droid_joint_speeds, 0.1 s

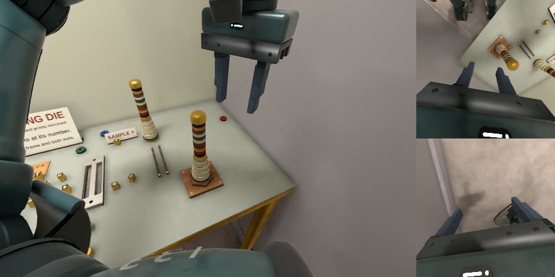R joints 2 20 -130 19 15 3 -123, -32 -372 320, -19 -5 -98, -81 58 13, 110. L joints 124 29 -87 102 -57 102 -117, 361 79 1135, 0 0 -100, 26 96 0, 49. Torso joints 341. Base. Head 21 42. Camera 107 30 1275, 69 27 -67, 36 -93 0

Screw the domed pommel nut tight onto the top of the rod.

[0.01, 0.01, 0.01, 0.02, 0.00, -0.01, -0.01, 0.00, 0.03, -0.20, 0.04, -0.10, 0.04, -0.02, 0.11, 0.55, 0.000, 0.000, 0.000, 0.00, 0.00, 0.00]
